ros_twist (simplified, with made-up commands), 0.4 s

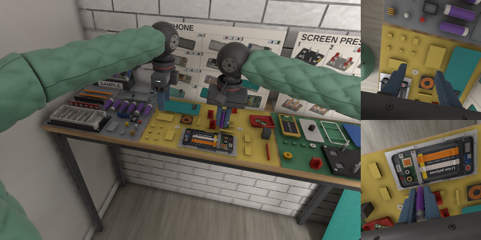R 740 349 69, 0 0 -100, -3 100 0, 13. L 757 549 98, 0 0 -100, 100 3 0, 51. Camera 190 362 488, 77 17 -62, 24 -97 3

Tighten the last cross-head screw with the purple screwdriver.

right_twist: {linear: {x: 0.001, y: -0.001, z: -0.006}, angular: {x: 0.01, y: 0.00, z: -0.50}}
right_gripper: {position: 0.000}
left_twist: {linear: {x: 0.000, y: 0.000, z: 0.000}, angular: {x: 0.00, y: 0.00, z: 0.00}}
left_gripper: {position: 0.051}
